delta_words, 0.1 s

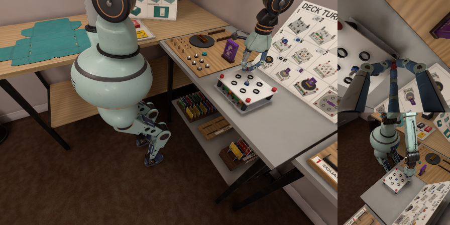R 344 408 599, 1 100 0, 81 -1 59, 12, tips 0 -13 146, 13 7 146, -13 7 146. Base. Camera 1278, 1 77 64, 100 -2 0

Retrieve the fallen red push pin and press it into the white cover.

R right 0 open 7t500496500i504502500m496502500 B500500500
